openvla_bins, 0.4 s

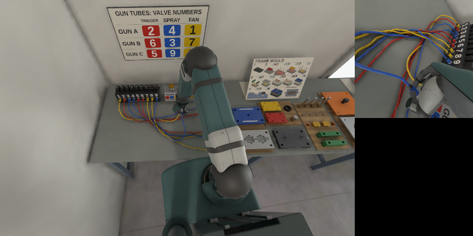R 44 -35 1036, 53 32 78, -83 0 56, 1, tips 16 34 106, 19 57 108, 7 45 62. Base. Head -10 59. Camera 948, 0 -51 -86

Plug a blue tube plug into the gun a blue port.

72 89 154 110 110 67 0 128 128 128 128 128 128 128 128 128 128 128 128 128 128
